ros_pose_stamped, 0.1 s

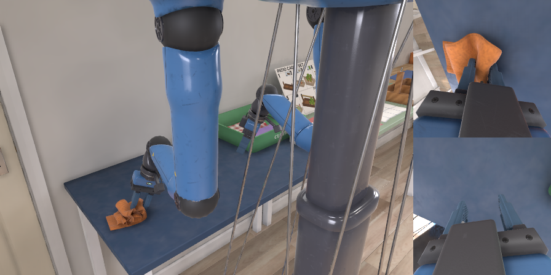R 384 -216 945, 30 22 -93, 58 -81 0, 60. L 436 211 844, 15 37 -92, -34 -85 -40, 27. Base. Camera -395 552 1477, 72 -56 -41, -62 -78 -4
right_pose: {position: {x: 0.3845, y: -0.2162, z: 0.9448}, orientation: {x: -0.935, y: -0.298, z: -0.182, w: 0.059}}
right_gripper: {position: 0.0598}
left_pose: {position: {x: 0.4360, y: 0.2107, z: 0.8436}, orientation: {x: -0.961, y: 0.184, z: -0.039, w: 0.202}}
left_gripper: {position: 0.0272}
base: {forward: 0.0000, left: 0.0000, turn_left: 0.000}

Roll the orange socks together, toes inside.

right_pose: {position: {x: 0.3846, y: -0.2161, z: 0.9448}, orientation: {x: -0.935, y: -0.298, z: -0.182, w: 0.059}}
left_pose: {position: {x: 0.4378, y: 0.2164, z: 0.8399}, orientation: {x: -0.961, y: 0.184, z: -0.039, w: 0.203}}
left_gripper: {position: 0.0220}
base: {forward: 0.0000, left: 0.0001, turn_left: 0.000}
